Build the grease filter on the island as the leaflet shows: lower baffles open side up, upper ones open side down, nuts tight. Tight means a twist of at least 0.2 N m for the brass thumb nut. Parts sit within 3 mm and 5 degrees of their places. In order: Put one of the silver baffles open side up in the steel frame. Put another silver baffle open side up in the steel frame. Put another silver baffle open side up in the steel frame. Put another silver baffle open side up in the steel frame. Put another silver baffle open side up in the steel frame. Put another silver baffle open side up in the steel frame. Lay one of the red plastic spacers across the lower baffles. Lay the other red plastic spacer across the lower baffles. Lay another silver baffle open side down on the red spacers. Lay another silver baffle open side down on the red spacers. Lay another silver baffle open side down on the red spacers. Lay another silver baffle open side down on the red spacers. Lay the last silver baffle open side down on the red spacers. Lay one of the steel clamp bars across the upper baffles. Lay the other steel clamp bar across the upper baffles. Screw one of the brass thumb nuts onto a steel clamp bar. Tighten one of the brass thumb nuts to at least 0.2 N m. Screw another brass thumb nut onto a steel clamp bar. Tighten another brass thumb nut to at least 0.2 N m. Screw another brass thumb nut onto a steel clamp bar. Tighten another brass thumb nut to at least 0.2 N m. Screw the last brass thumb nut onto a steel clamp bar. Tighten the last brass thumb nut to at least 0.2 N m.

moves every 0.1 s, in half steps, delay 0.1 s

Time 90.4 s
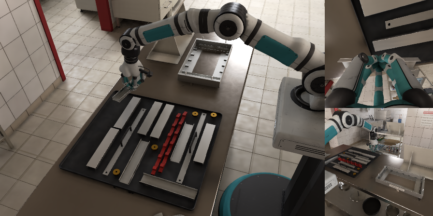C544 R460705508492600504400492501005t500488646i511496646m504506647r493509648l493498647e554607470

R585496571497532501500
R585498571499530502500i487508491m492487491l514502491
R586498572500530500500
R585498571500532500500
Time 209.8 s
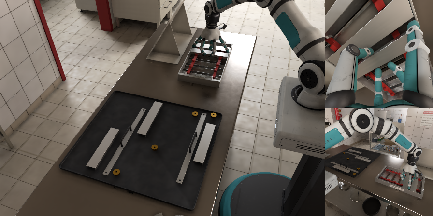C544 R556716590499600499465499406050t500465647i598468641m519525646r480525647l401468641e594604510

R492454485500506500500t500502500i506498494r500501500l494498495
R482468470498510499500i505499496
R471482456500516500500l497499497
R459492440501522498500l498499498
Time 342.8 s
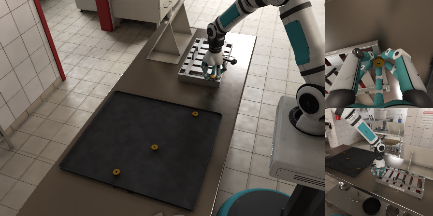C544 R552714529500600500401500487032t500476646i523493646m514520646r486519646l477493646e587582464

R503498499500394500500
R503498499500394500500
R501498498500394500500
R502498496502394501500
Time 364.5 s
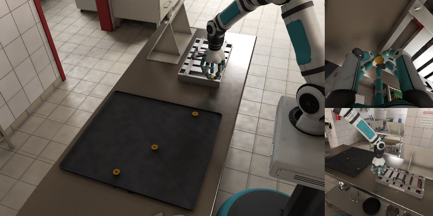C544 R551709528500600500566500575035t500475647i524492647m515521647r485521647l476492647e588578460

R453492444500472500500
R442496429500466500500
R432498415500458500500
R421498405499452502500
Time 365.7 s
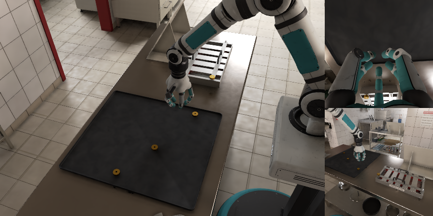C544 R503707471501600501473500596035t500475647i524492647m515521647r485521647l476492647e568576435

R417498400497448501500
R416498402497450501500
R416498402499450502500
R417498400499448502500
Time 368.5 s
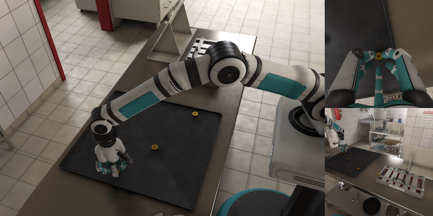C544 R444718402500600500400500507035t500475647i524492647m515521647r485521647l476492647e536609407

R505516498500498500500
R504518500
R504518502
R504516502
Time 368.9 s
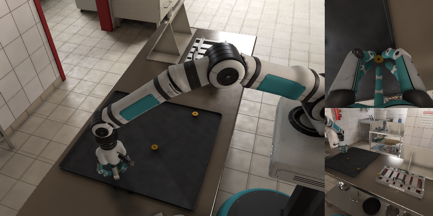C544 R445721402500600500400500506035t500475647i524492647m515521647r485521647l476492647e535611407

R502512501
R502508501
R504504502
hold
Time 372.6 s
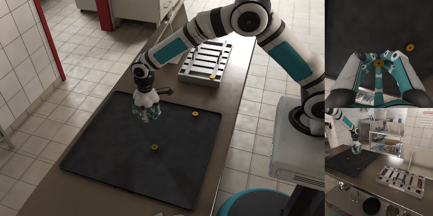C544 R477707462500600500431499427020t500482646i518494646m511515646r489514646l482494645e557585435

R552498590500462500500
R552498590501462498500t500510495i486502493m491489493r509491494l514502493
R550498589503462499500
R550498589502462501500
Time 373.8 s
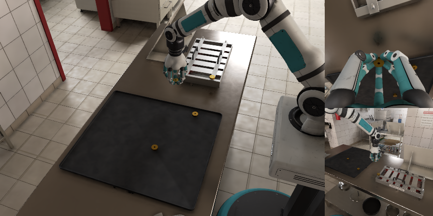C544 R509707520500600500510500400020t500482646i518494646m511515646r490514646l482494646e569589460

R547498583500466500500m490489492r508490493l513504493
R540502570500470500500
R534506556502474501500
R523506537503482499500
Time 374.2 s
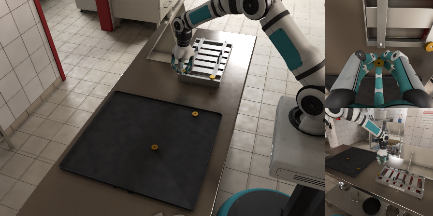C544 R518708537500600499533499406020t500482646i518494646m511515646r490514646l482494646e572595468

R515504524503490499500
hold
hold
hold
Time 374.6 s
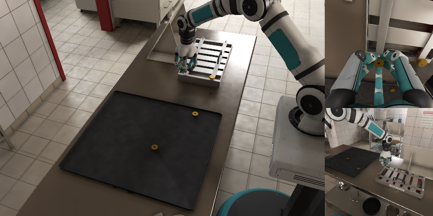C544 R520709542500600500540500408020t500482646i518494646m511515646r490514646l482494646e573596470

hold
hold
R500498496
hold
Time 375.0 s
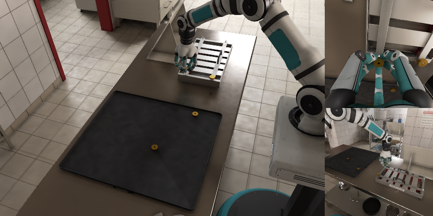C544 R520709541500600500539500408020t500482646i518494646m511515646r490514646l482494646e573596470

hold
R501496498
hold
R501498498
R502500496
R504504497
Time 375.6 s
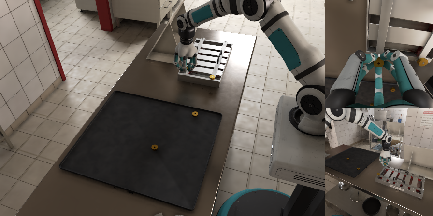C544 R520709541500600500539500408020t500482646i518494646m511515646r490514646l482494646e573596470

R504506497i485501492m491488492r508491494l514503493
R503508499
R501508498
R501510498
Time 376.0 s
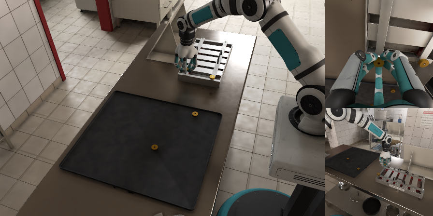C544 R520711541500600500539500408020t500482646i518494646m511514646r490514646l482494646e572597470

R501510498
R501508498
R501506498
hold
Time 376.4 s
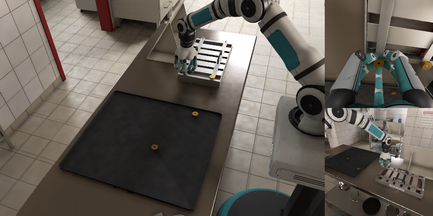C544 R520713541500600500539500408020t500481646i518494646m511514646r490514646l482494646e572598471

R503500499
hold
hold
R501498498500544500500
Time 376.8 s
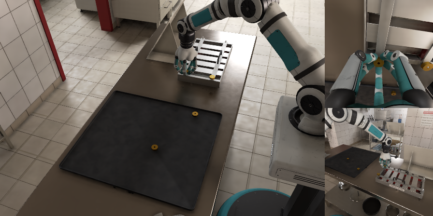C544 R520714541500600500539500408020t500482646i518494646m511514646r490514646l482494646e572598471

R501498498500588500500
R501498498500604500500
R501496498500606500500i486503492m490489492r507490494l514502492
R503496499500606500500
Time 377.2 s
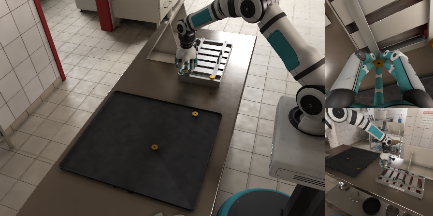C544 R520714541500600500470500405020t500481646i517493646m511514646r490514646l482494646e572598471

R503496499500606500500
R502496496500606500500
R502496496500606500500
R503496499500606500500
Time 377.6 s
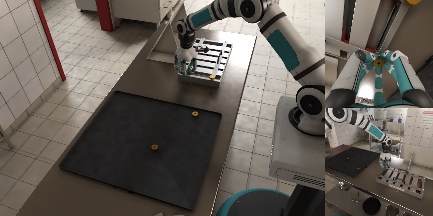C544 R520714541500600500411500454020t500482646i517494646m510515646r489514646l482494646e572598471

R503496499500606500500
R504496497500608500500
R502496496500608500500
R502496496500606500500
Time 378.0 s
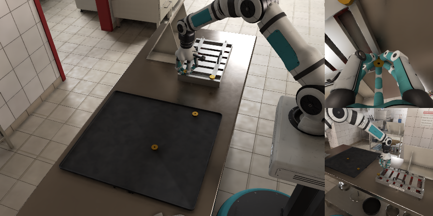C544 R520714541500600500405500531020t500482646i517494646m510515646r489514646l482494646e572598471

R502496496500606500500
R502496496500606500500
R502496496500606500500
R502496496500606500500
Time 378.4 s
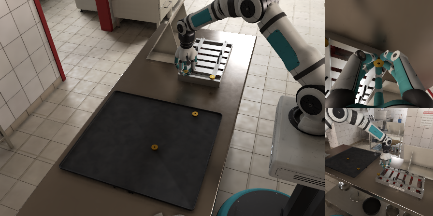C544 R520714541500600500455500590020t500482646i517494646m510515646r489514646l482494646e572598471

R502496496500606500500
R502496496500606500500
R502496496500606500500
R502496496500608500500
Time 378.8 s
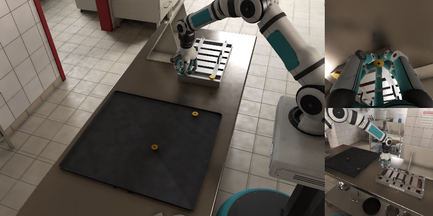C544 R520714541500600500523500597020t500482646i517494646m510515646r489514646l482494646e572598471

R502496496500608500500
R502496496500606500500
R502496496502606501500i486502493l514504493
R502496496502606501500
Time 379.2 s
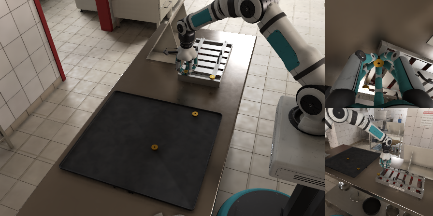C544 R520714541500600500585500552020t500482646i518494646m511515646r489514646l482494646e572598471

R500496496500606500500
R500496496499606502500i487502494m491490493r507491495l512503494
R501496498500606500500t500504498i494501497m496495497r503496498l506501497
R501496498500606500500t500499500i500500499m499500500r499500500l500499500
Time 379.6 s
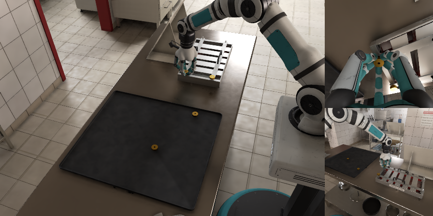C544 R520714541500600500594500466021t500481646i518494646m511515646r489514646l482494646e572598471

R501496498500552500500i501500500m500501500l499500500
R501496498500466500500t500499500m500501500r499501500l499500500
R501498498500412500500i500500499
R501498498502396501500t500498499i501499499m501501499r499502499l498499499
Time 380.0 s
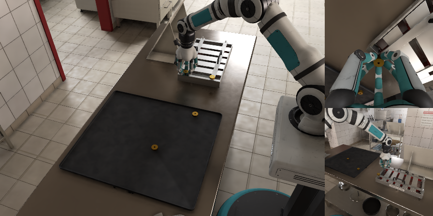C544 R520714541500600500593500464024t500480646i520494647m511516647r488515647l480494646e572598471

R501498498502392501500t500497499i502499499m502502499r499502499
R501498498500392500500i502499500l499499500
R502498496500394500500t500499500r500501500
R501498498500394500500t500500501i501500501m501501501r499502501l499500501
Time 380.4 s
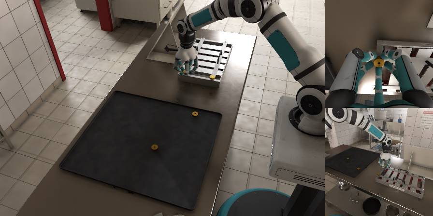C544 R520714541500600500587500550029t500477646i521493646m513518646r487517646l479493646e572598471

R501496498500394500500t500500501i501500501m501501501
R501498498500394500500
R503498499500394500500t500499500l499500500
R503498499500392500500
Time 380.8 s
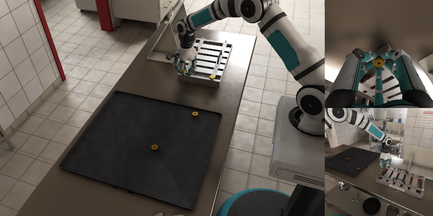C544 R520714541500600500525500597031t500477646i522493646m514519647r486519647l478493646e572598471

R501498498500392500500
R501498498500394500500
R501498498500394500500
R501498498500394500500
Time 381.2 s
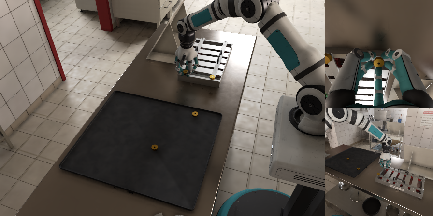C544 R520714541500600500457500590032t500476646i522493646m514519647r486519647l478493646e572598471

R501498498500394500500
R501498498500394500500
R503498499500394500500
R504498497500394500500
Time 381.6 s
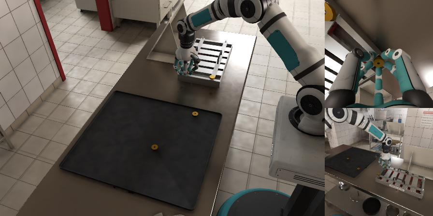C544 R520714541500600500406500533032t500476646i522493646m514519647r486519647l478493646e572598471

R502498496500394500500
R501496498502394501500
R501496498502392501500
R501498498500392500500
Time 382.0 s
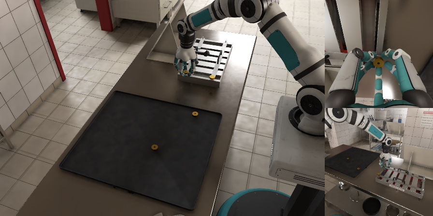C544 R520714541500600500415500447032t500476646i522493646m514519647r486519647l478493646e572598471

R501500498500394500500
R501498498500394500500
R503496499500394500500
R503496499500394500500t500502500i498501500m498498500r502498500l502500500
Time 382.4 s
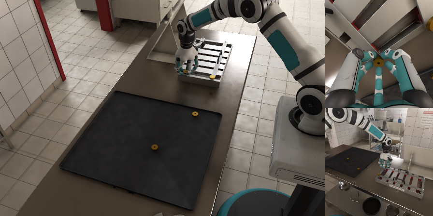C544 R520714541500600500479500402032t500476646i522493646m514519647r486519647l478493646e572598471

R501498498500394500500t500504500i496502500m497496500r503496500l504501500
R501498498502406501500t500504500i495502500r503496500
R501498498502446501500t500504500i495501500m497496500r503496500l504501500
Rt500504500i500499500l504502500
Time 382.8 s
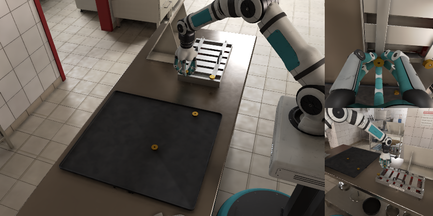C544 R520714541500600500540500408024t500480647i520494647m511516647r488516647l481494646e572598471

R501498498500498500500t500501499i496500498m498498498r503497498l502501499
Rt500505497i490502495m495493495r506493495l507503496
Rt500507496i486504493m493490493r508490493l510503494
R501498498500514500500i488504494m494491495l509503495
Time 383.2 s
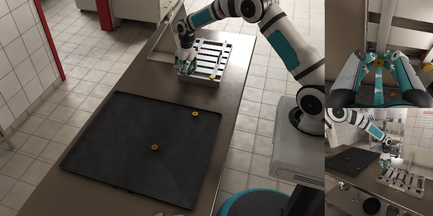C544 R520714541500600500541500409022t500480646i519494647m511515646r489514647l482494646e572598471

R501498498500552500500r508492494
R501496498500588500500m494492495
R501496498500604500500i488505494m493492495r507491494l510502495
R503498499500608500500t500508496i486506492m491490493r508489493l512502494
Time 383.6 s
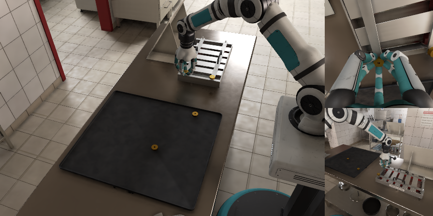C544 R520714541500600500487500401021t500481646i518494647m511514646r489515646l482495646e572598471

R503498499500608500500t500509495i485507491m491489492r509488492l513502493
R501496498500606500500
R502496496500606500500l514502493
R502496496500608500500
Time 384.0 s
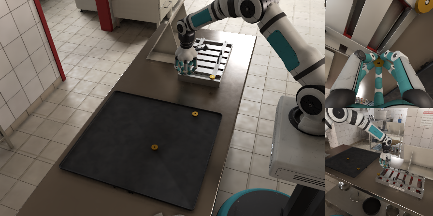C544 R520714541500600500420500440020t500481646i518495646m511514646r489514646l482495646e572598471

R504496497500608500500
R504496497500606500500
R504496497500606500500
R502496496500606500500
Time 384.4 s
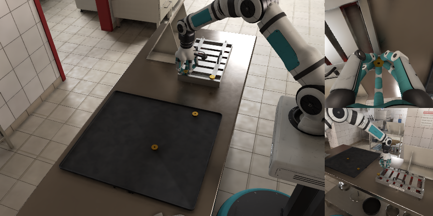C544 R520714541500600500400500505020t500481646i518495646m510514646r489514646l482495646e572598471

R502496496500606500500
R502496496500608500500
R502496496500608500500
R502496496500606500500
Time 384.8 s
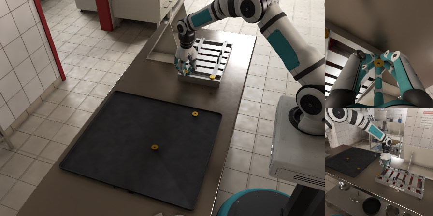C544 R520714541500600500442500581020t500481646i518495646m510514646r489514646l482495646e572598471

R502496496500606500500
R502496496500606500500
R502496496500606500500
R502496496500608500500
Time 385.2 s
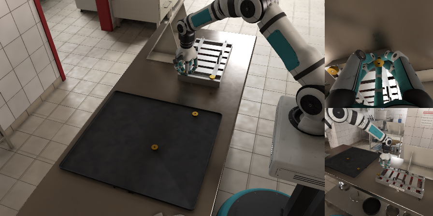C544 R520714541500600500517500599020t500481646i518495646m511514646r489514646l483495646e572598471

R502496496499608502500
R502496496500606500500i485505492m491489493r510488492l514501493
R502496496500606500500
R500496496500606500500
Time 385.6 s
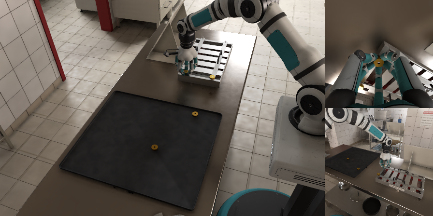C544 R520714541500600500582500557020t500481646i518495646m511514646r489514646l483494646e572598471

R500496496500608500500
R499496497500608500500
R501496498500606500500t500507496i488504493m492492494r508491493l511501494
R501496498500606500500t500503499i495502498m497497498r503496498l504500498
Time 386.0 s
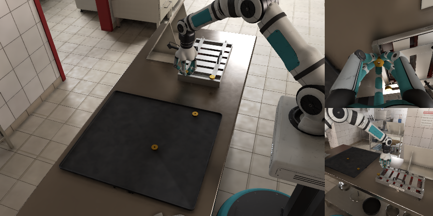C544 R520714541500600500598500481020t500481646i519495646m511514646r489514646l483494646e572598471

R501496498500600500500t500499500i501500500m501500500r500501500l499500500
R501496498502536501500m501501500
R501498498502452501500i501500500r500501500
R501498498500404500500t500499500m500501500r500500499l500499500
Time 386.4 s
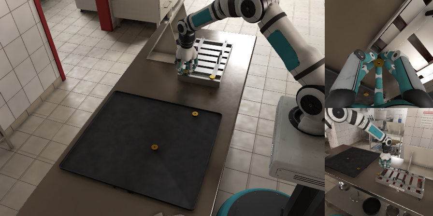C544 R520714541500600500591501458024t500480646i520494647m512516647r488516647l481494646e572598471

R501498498500394500500t500498500i502499500m501502500r499501500l498499500
R501498498500394500500t500498499r499501499
R501498498500394500500m501500499
R501498498500394500500t500499500m502501500r498503500l498500500
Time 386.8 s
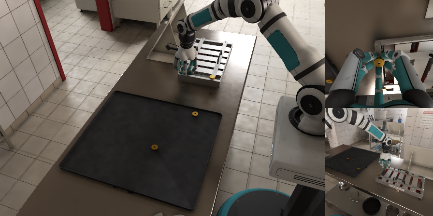C544 R520714541500600500594500535028t500477645i522494647m513517646r487517646l480493646e572598471

R503498499500394500500t500500501m501501500
R504498497500392500500
R502498496500392500500m500501500
R501498498500394500500t500499500i501499500
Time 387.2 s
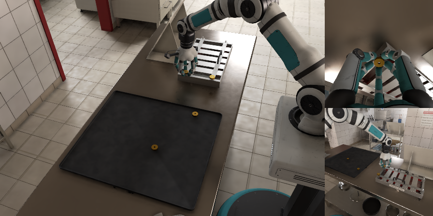C544 R520714541500600500540500592031t500477646i522494647m514518646r486519647l478493646e572598471

R501498498500394500500l499499500
R501498498499394502500
R501496498499394502500
R503498499502394501500
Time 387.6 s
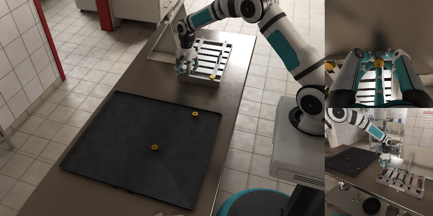C544 R520714541500600500472500596032t500476646i523493647m514519646r486519647l478493646e572598471

R503498499502394501500
R501498498500394500500
R501498498500394500500
R501498498500392500500
